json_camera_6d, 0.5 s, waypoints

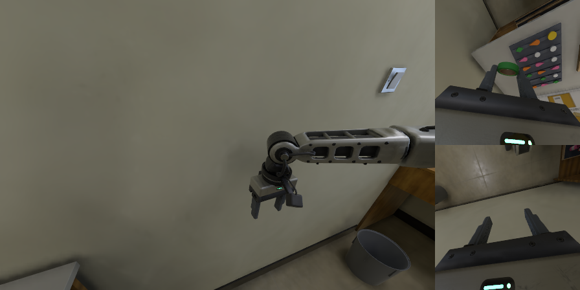R 144 189 426, 0 88 47, -95 15 -29, 70. L -407 283 229, -16 85 51, -33 44 -83, 43. Base. Camera 1283, 0 -88 -47
{"right": {"position": [0.144, 0.189, 0.426], "rotation": [0.327, 0.445, -0.834, -0.945, 0.152, -0.289], "gripper": 0.070}, "left": {"position": [-0.407, 0.283, 0.229], "rotation": [0.929, 0.303, -0.213, -0.334, 0.440, -0.834], "gripper": 0.043}, "base": [0.000, 0.000, 0.000]}

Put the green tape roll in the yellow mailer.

{"right": {"position": [0.145, 0.189, 0.425], "rotation": [0.327, 0.447, -0.833, -0.945, 0.152, -0.289], "gripper": 0.070}, "left": {"position": [-0.406, 0.283, 0.228], "rotation": [0.929, 0.304, -0.212, -0.334, 0.441, -0.833], "gripper": 0.038}, "base": [-0.125, 0.000, 0.000]}
